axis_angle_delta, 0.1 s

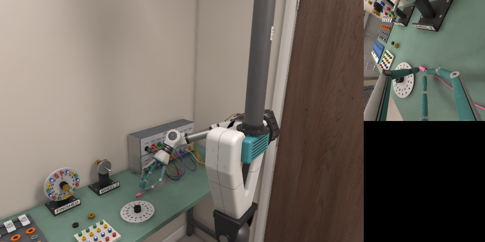R 538 -86 41, 11 66 -74, -12 -73 -67, 19, tips 0 -22 200, 11 7 199, -11 6 199. Base. Camera -272 614 716, 61 -74 -29, -77 -64 2

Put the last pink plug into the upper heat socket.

position: 0.3 1.2 -1.5; rotation: -0.09 -0.25 0.96 1.5; gripper: 1.9; thumb: 0.0 0.0 0.0; index: 0.0 0.0 0.0; middle: -0.1 0.0 0.0
base: 0.0 0.0 0.0
